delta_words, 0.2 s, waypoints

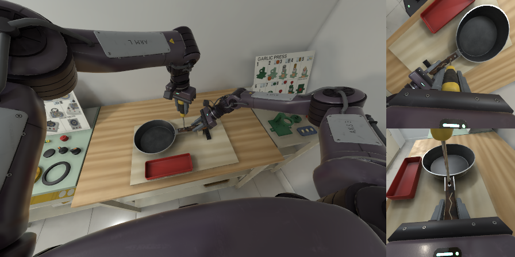R 6 562 426, -75 64 -16, -21 0 98, 29. L -48 416 414, 0 100 0, -88 0 47, 29. Base. Camera 633, 0 80 60, 100 0 0

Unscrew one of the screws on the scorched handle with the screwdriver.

R right 0 close 29 L left 1 cw 26 close 29 B500500500
